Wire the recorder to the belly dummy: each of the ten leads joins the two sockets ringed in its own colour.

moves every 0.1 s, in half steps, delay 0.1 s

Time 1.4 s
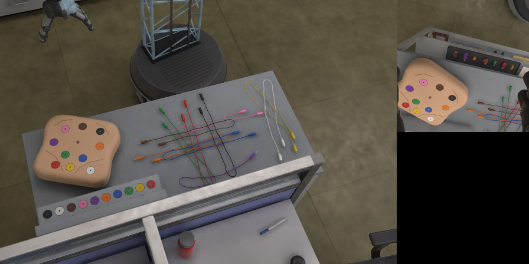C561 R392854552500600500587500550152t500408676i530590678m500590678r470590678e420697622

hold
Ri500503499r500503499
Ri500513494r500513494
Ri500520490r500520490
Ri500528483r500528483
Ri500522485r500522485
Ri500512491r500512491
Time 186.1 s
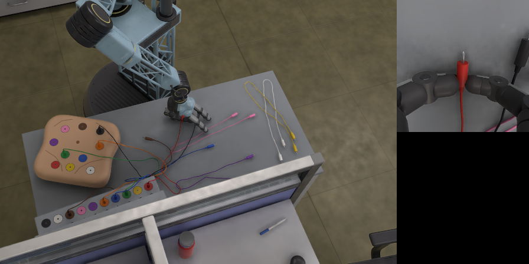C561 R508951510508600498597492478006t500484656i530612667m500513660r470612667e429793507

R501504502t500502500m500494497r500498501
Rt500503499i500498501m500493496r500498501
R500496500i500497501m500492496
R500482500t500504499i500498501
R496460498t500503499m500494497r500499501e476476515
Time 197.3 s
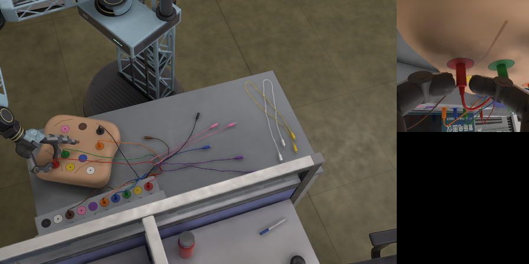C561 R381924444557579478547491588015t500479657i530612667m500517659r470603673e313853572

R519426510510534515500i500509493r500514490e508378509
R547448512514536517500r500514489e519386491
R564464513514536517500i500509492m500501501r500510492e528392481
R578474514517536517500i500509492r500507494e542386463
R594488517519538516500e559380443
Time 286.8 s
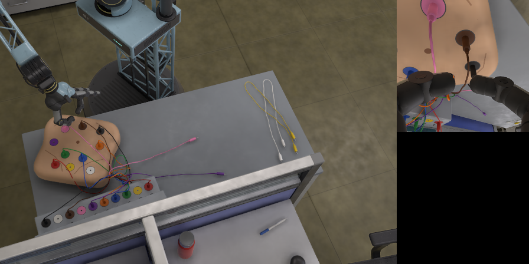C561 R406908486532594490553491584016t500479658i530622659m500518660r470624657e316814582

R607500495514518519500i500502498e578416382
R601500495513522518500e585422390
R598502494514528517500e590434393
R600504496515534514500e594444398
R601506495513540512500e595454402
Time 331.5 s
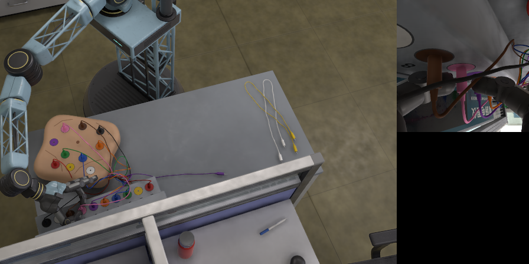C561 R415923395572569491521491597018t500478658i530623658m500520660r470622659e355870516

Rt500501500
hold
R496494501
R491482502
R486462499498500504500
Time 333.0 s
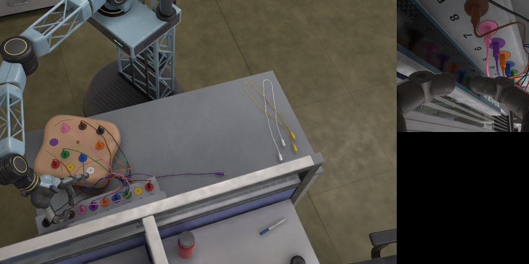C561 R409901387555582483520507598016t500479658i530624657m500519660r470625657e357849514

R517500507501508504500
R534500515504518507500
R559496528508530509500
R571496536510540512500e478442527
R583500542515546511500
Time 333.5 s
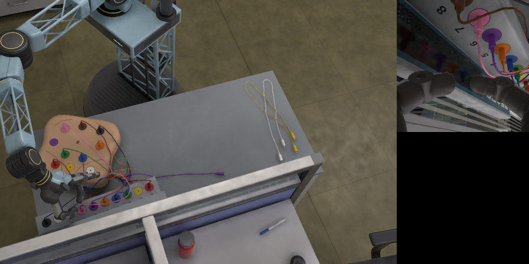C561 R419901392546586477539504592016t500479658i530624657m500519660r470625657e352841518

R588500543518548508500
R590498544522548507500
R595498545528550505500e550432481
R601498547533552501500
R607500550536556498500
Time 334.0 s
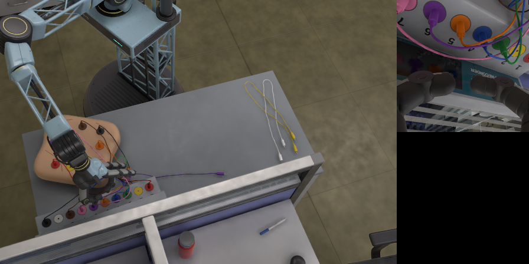C561 R442901404530593479575491566016t500479658i530624657m500519660r470625657e361823516

R618498557540560497500e581452465
R626498560543562495500e582466464
R629500561543564492500e581476465
R628498559540566492500e576476472
R626500560533566495500e573472477
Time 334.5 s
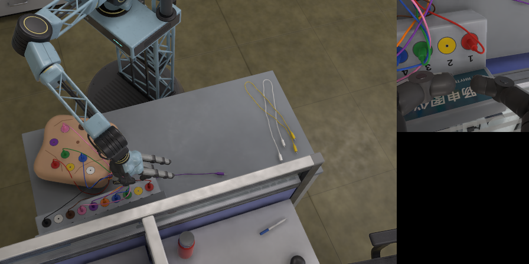C561 R474901419527596497596473510016t500479658i530624657m500519660r470625657e381813508

R623502557526566499500e573462484
R617504553518564503500
R611506549514562507500
R609512546509560511500
R609518543508562512500e612456496
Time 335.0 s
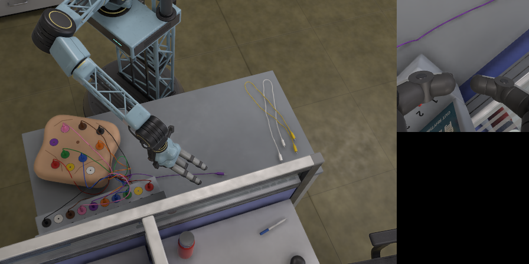C561 R503903433522598498586480453016t500479658i530624657m500519660r470625657e404800506

R608524536506562513500e622470495
R603536527503562513500e627484494
R595548521502560514500
R582560516500556513500
R563568509499554508500
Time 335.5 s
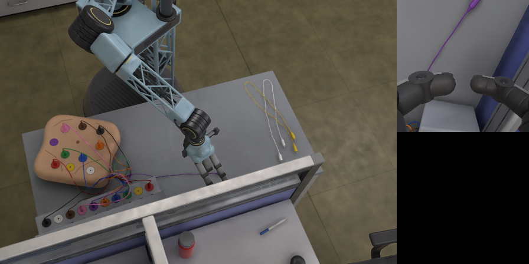C561 R528913440507600494551491414016t500479658i530624657m500519660r470625657e436797505

R538578504500552506500
R517574501498546504500e550530491
R504562502498534501500e529526491
R501540502499520498500
R497518500
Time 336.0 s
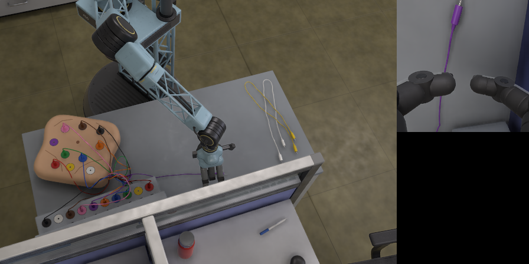C561 R534929441502599490519490402016t500479658i530627655m500519660r470625657e449802504

hold
R496506495505502503500i500496504
Ri500495504
hold
R499510498507506502500
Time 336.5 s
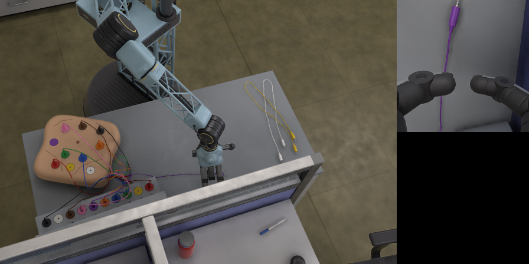C561 R534929441503599488518488402016t500479658i530627654m500519660r470625657e449802504

R504518502508514503500i500495505
R511532504508528503500i500495505
R520550504511546504500
R524566506514560504500i500491509
R521578503518568503500i500487512
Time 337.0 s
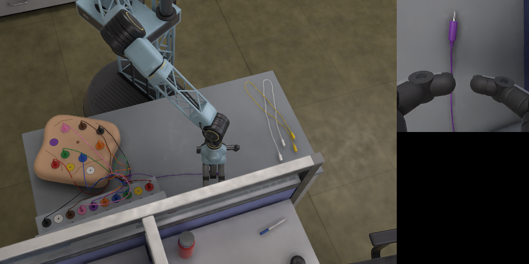C561 R539933444502599485499485401016t500479658i530635646m500519660r470625657e455801505

R517576501521564503500e546580476
R504574505528552505500i500481519e525588468
R497572508535536504500i500479521
R502544499i500490509
Ri500502499
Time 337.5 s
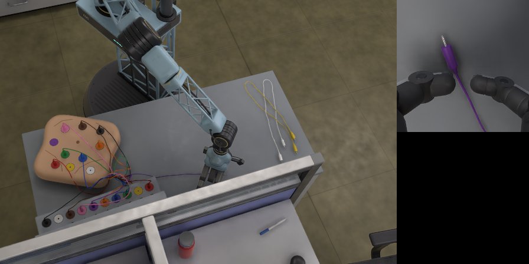C561 R543947444495599490462489408016t500479658i530619662m500519660r470625657e468811505

R501492507i500505496
Ri500505496
hold
hold
R498498501
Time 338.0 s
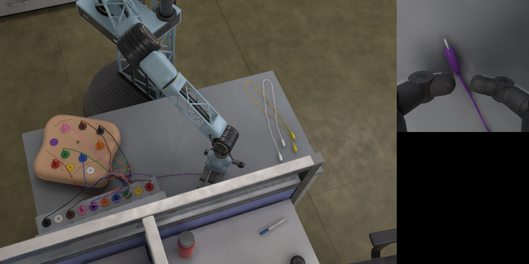C561 R543947445495600494461493408016t500479658i530624657m500519660r470625657e467813504

R500502500
hold
hold
hold
R511506504496502498500
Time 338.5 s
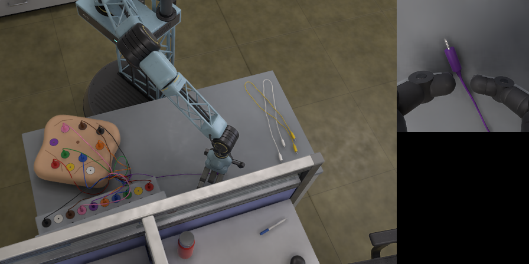C561 R543947445496600494461493408016t500479658i530625657m500519660r470625657e467813503

R522514504
R520520504
R508522501
R500516500
hold
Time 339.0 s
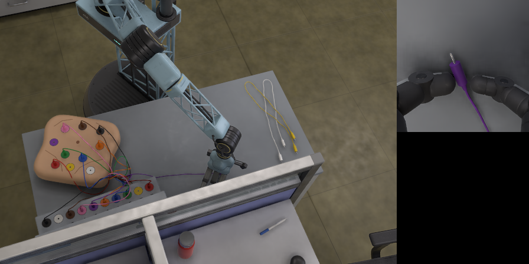C561 R547951445496600493460492409016t500480657i530625657m500519660r470625657e471816504

R500502500t500501501m500498500
Rt500504501m500495500
hold
Rt500504500m500495500
Rt500500499m500498499
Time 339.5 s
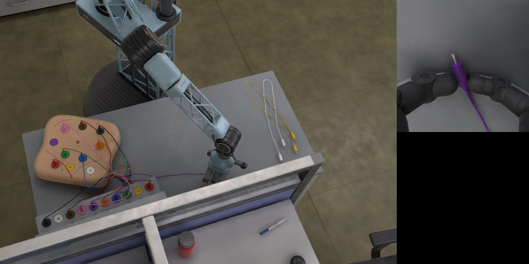C561 R547951446496600493460492409010t500483658i530625657m500515661r470625657e471816504

Rt500501499i500498502m500495497r500496503
Ri500496503r500494505
Rt500502499i500495504m500495497r500493506
Ri500496503m500495498r500494505
Ri500494505r500494504
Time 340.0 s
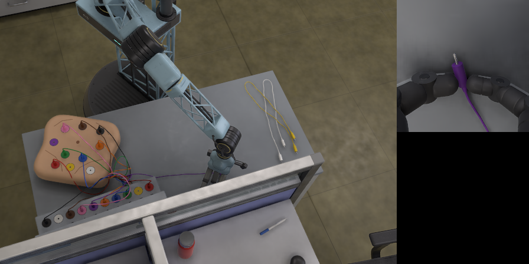C561 R547951445496600493460492409008t500483657i530620661m500514660r470618663e471816504

Ri500494504
R498500501i500495504r500498502
R495500510
R493500519
R492498525r500500499
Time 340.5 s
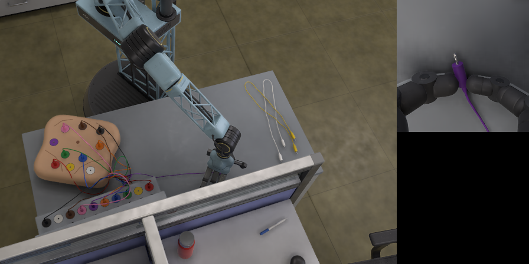C561 R546951447496600493460492409008t500483657i530614666m500514660r470615666e470814504

R493498522m500497499r500501499
R496498514t500501500m500499500r500501499
Rt500499500m500501500
hold
Rt500499500
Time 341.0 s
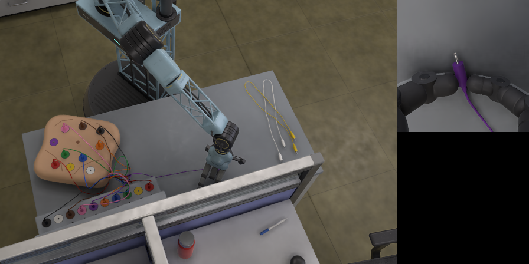C561 R545951450496600493460492409010t500482657i530614666m500515660r470615665e470812505

Rt500498500m500501500
Rt500497500m500502500
hold
Rt500499500i500502498m500502500r500501499
Ri500505496m500502500r500504497
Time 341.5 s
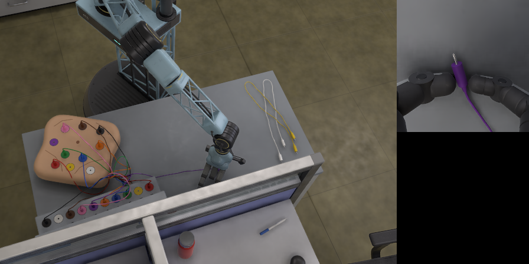C561 R545951450496600493460492409014t500480657i530614666m500517660r470615665e470812505

Ri500506495r500505496
Ri500507495r500506495
R498500501499498498500t500500501i500506495r500505495
R500496500499494498500r500504496
R499492498500486500500i500502498
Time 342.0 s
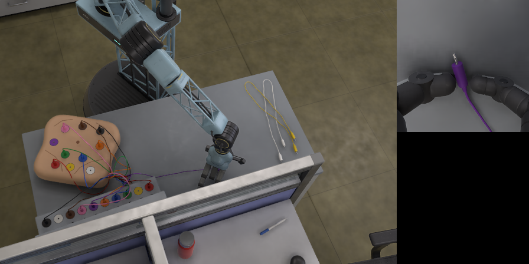C561 R545951450497600492462492408016t500480657i530623659m500518660r470622659e469812505

R499486498500478500500r500502499
R500484500500472500500i500501499
R500480500500468500500i500501499r500501500
R500482500500468500500e478498496
R499484498500474500500e479500494
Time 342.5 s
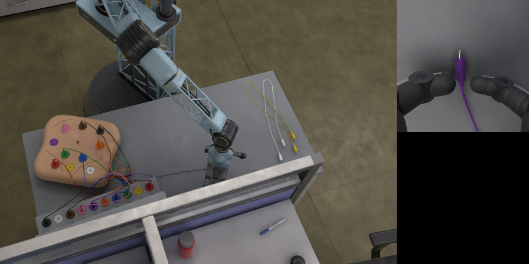C561 R545947450499600492485491401016t500479658i530624657m500518660r470624657e466810504

R498490501500482500500
R500494500500490500500
hold
hold
hold
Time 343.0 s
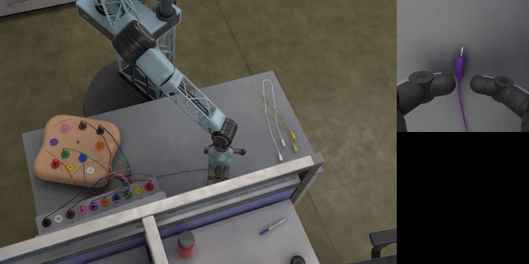C561 R545946450499600492494492401016t500479658i530624657m500518660r470623658e464810504

Rr500502498
hold
R498496501
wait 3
R500506500500504500500
R500514500500508500500
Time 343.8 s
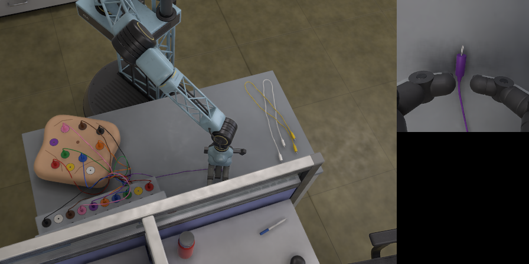C561 R545945450499600492493492401016t500479658i530624657m500518660r470623659e464810504

R500522500500510500500
R498526501500510500500
R498524501
R501518502
hold
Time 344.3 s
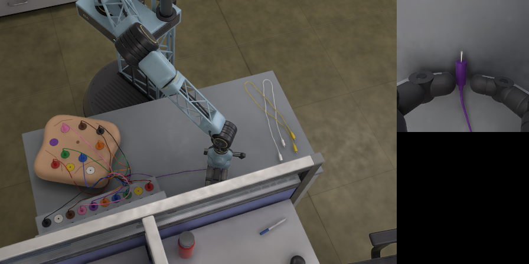C561 R545951450499600492487492401015t500480657i530624657m500518660r470623659e466813503

R498504501
Rt500501501m500498500r500502498
Rt500504501m500495500
Rm500495500
Rm500495500
Rt500498501m500499500
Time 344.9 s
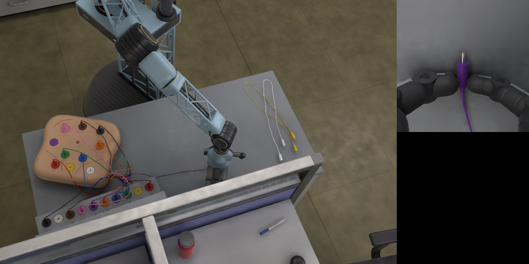C561 R545951450499600492487492401008t500483657i530624657m500515660r470622659e466813503

Rt500501499i500498502m500495497r500501499
Rt500504498i500493506m500490494r500497502
Rt500506496i500493506m500487492r500493505
Rt500506497i500492506m500489494r500492506
Rt500507497i500492506m500489494r500495504
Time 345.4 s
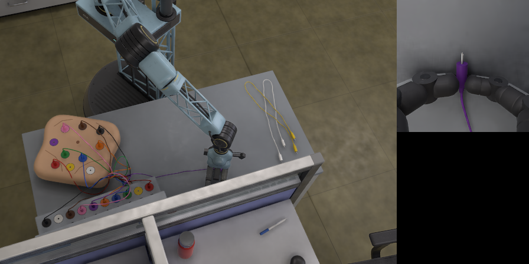C561 R545951450499600492487492401005t500484656i530617663m500512659r470611668e466813503

Ri500492506r500498501
Ri500492505r500499500
Rt500507497i500492505m500488494r500498501
R500498500t500508496i500492505m500486493r500495503
R500486500t500510495i500492505m500484491r500493504
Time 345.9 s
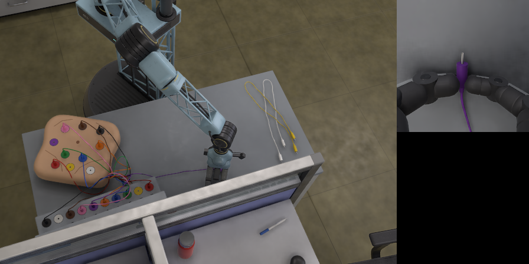C561 R545951450499600492487492401005t500484656i530607670m500512659r470608670e466813503

R498470501i500492505m500483490
R489446502500496500500t500511495i500493503r500495503
R472434501500490500500r500495502e460454508
R445436500500478500500e433450505
R418452502500464500500i500497501m500482490r500497501e415454502
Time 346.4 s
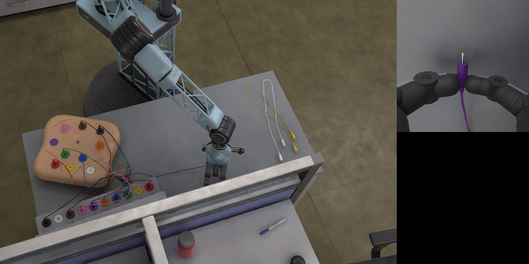C561 R540939450499600491494491401004t500485657i530597675m500512659r470599675e458804505

R396458502500454500500r500496502e393452505
R382456504503448500500
R372454505503446500500
R369456505501446502500
R372456505500446500500e371468525
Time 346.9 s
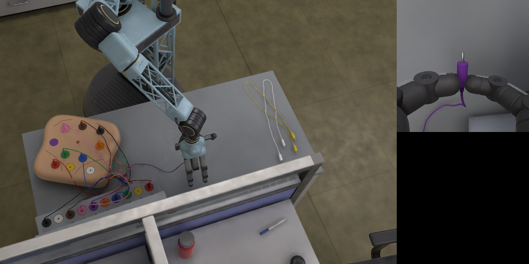C561 R510928451503600491538491408004t500485657i530595676m500512660r470595676e429791508

R375456505503446500500e370478527
R374458503503446500500e373484530
R376456504501448502500e378486536
R376456504501448502500
R376458504501448502500
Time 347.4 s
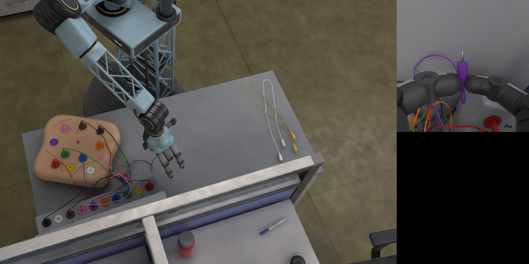C561 R479917452507600494576491436004t500485657i530595676m500512660r470595676e397786517

R375458502498446501500
R372456505497446503500
R372458508493446504500
R376464509487448503500e418474576
R381472513481450503500e443452587
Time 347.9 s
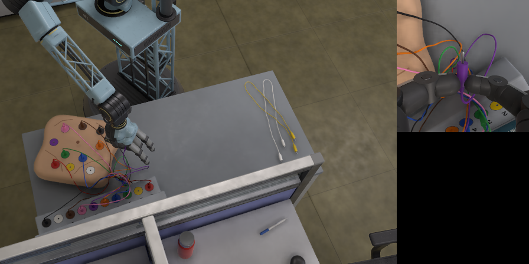C561 R447906452508599491597490479004t500485657i530595676m500512660r470595676e372782533

R383478514477450501500e465436594
R385486517477452498500e473438594
R391492520476456497500e469454590
R398496519478460496500e457474582
R404502520478462493500e442496577
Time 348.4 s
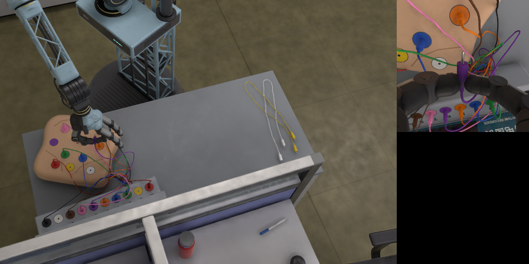C561 R419903456517596476597488522004t500485657i530595676m500512660r470595676e362770556

R409508520478464490500e425518575
R412510523478464490500e411538574
R426508522482470492500e417544566
R459504511489482494500e450530537
R489502502
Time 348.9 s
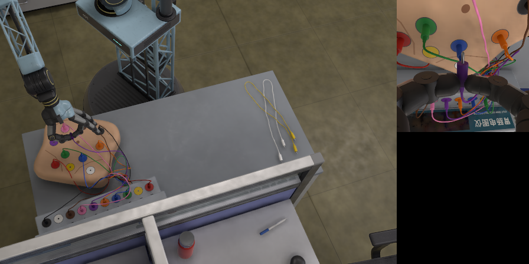C561 R400904461532589468586487548004t500485657i530595676m500512660r470595676e343777572

hold
hold
hold
R500500500
R494500502500498500500
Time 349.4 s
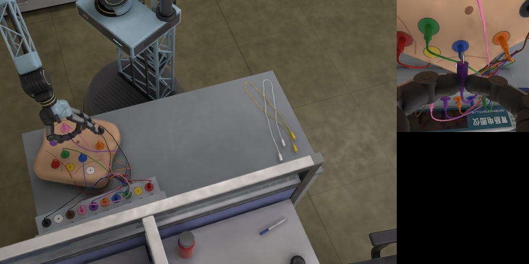C561 R400904460532589468586487549004t500485657i530595676m500512660r470595676e343777572

R472504508493488495500e460534527
R448508513489478491500
R432510519487474488500
R432508519484474487500
R439508518485474486500
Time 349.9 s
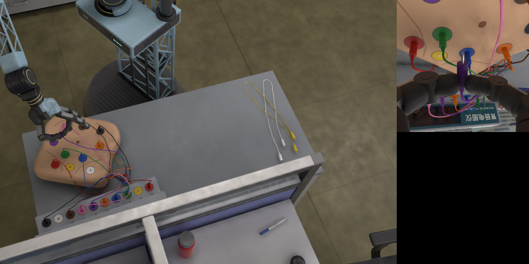C561 R388906464544584467576486564004t500485657i530595676m500512660r470595676e325795584

R441510517488474486500
R441512514488474486500
R457518511490474485500
R487532506488470484500
R513544497490468482500
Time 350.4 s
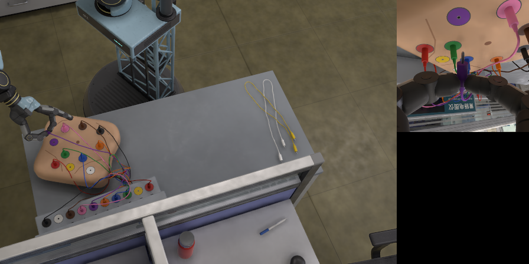C561 R377910467562574471556485582004t500485657i530595676m500512660r470595676e310825595

R533552493491468484500
R540550492494472484500
R532546494496480490500
R513538497
R503520500500498500500
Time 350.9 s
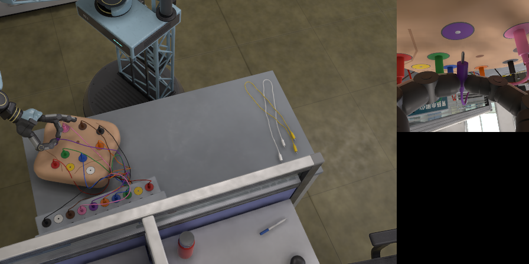C561 R384921466574565482536484592004t500485657i530595676m500512660r470595676e308847587

R501506502
hold
hold
R494508500
R490514498
